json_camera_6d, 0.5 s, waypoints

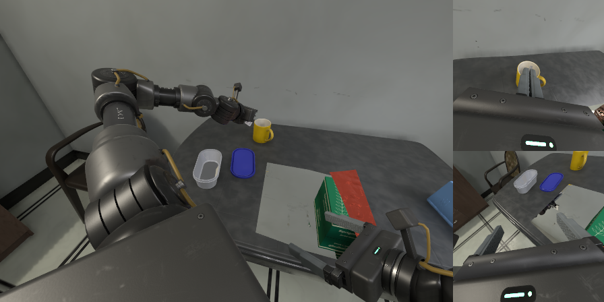R 177 165 382, -52 -7 85, 81 -36 46, 110. L 109 -161 800, 57 -13 81, 78 39 -49, 2. Camera 545, 0 -79 -62
{"right": {"position": [0.177, 0.165, 0.382], "rotation": [-0.270, -0.932, -0.242, 0.811, -0.356, 0.465], "gripper": 0.110}, "left": {"position": [0.109, -0.161, 0.800], "rotation": [0.254, -0.913, -0.319, 0.782, 0.388, -0.487], "gripper": 0.002}}

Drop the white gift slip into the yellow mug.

{"right": {"position": [0.177, 0.165, 0.382], "rotation": [-0.269, -0.932, -0.242, 0.811, -0.355, 0.465], "gripper": 0.110}, "left": {"position": [0.164, -0.184, 0.846], "rotation": [0.176, -0.890, -0.420, 0.781, 0.386, -0.490], "gripper": 0.000}}
